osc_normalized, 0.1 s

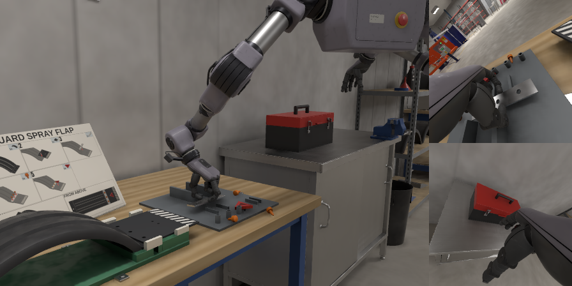R 428 -294 360, 0 0 -100, 100 0 0, 96, tips 15 -12 123, 26 105 124, 5 106 125, -16 106 122, -40 102 103. L 94 492 20, -3 -2 -100, 69 73 -3, 14, tips 14 -25 109, 22 -63 110, 5 -45 63, -12 -43 56, -28 -40 51. Base. Camera -1036 833 409, 94 -30 -17, -31 -95 0

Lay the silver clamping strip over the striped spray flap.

[0.000, 0.000, 0.000, 0.000, 0.000, 0.000, -1.00, 0.000, 0.000, 0.000, 0.000, 0.000, 0.000, 0.000, 0.000, 0.000, 0.000, 0.000, 0.000, 0.000, 0.000, 0.000, 0.002, -0.002, 0.027, 0.000, 0.000, 0.000, 1.00, 0.000, 0.000, 0.000, 0.000, 0.000, 0.000, 0.000, 0.000, 0.000, 0.000, 0.000, 0.000, 0.000, 0.000, 0.000, 0.000, 0.000, 0.000]
